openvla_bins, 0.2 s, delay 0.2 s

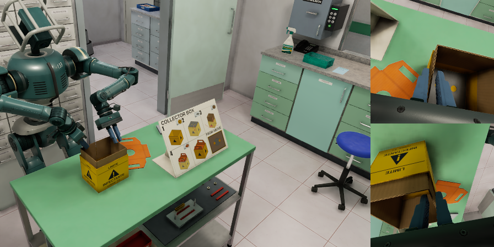R -445 95 1370, 25 59 77, -73 -41 55, 14. L -312 76 1424, 40 92 5, -68 33 -65, 14. Base. Camera 1001, 7 -85 -52

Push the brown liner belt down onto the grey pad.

126 127 129 128 128 128 31 130 126 130 128 128 128 32 128 128 128
